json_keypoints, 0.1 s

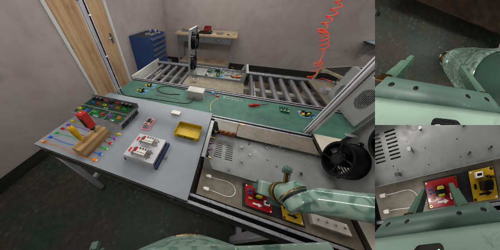R 296 -337 892, 40 -14 -91, -34 -94 -1, 56. L 111 325 674, 37 -11 -92, -26 -97 1, 110. Base. Head -2 45. Camera 119 -3 1471, 71 -2 -71, -3 -100 0
{"right": {"points": [248.5, -319.7, 1001.1, 309.5, -300.8, 892.5, 283.2, -372.4, 892.1]}, "left": {"points": [67.4, 338.1, 784.6, 94.4, 262.5, 674.3, 128.0, 388.1, 673.0]}, "base": [0.0, 0.0, 0.000], "head": [-0.034, 0.784]}

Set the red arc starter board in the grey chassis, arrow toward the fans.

{"right": {"points": [245.6, -320.5, 990.8, 306.6, -301.7, 882.2, 280.3, -373.2, 881.8]}, "base": [0.0, -0.3, 0.000]}
